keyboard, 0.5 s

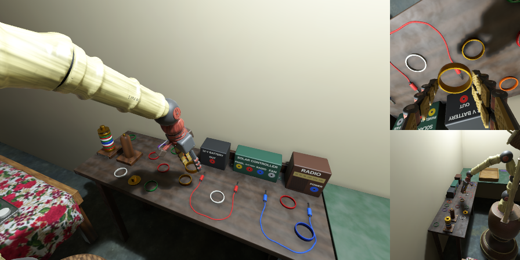R -16 489 530, 26 94 23, -69 1 73, 59. Camera 630, -1 53 85, 100 1 0

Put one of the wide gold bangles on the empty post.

> a102 r23 w59 q14 x3
